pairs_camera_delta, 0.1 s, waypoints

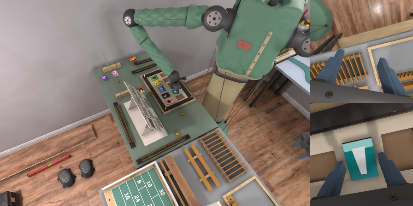R 182 -110 1566, 19 46 87, 46 74 -49, 56. L 760 255 959, 0 55 83, -2 83 -55, 58. Base. Camera 1267, 1 -56 -83

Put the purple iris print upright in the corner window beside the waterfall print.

R: position x=-12 y=-19 z=-23 rotation rx=-0.3 ry=-0.1 rz=+0.1 | L: position x=+0 y=-1 z=+0 rotation rx=+0.3 ry=-0.2 rz=-0.1 | base forward=+0 left=+0 turn_left=+0.0
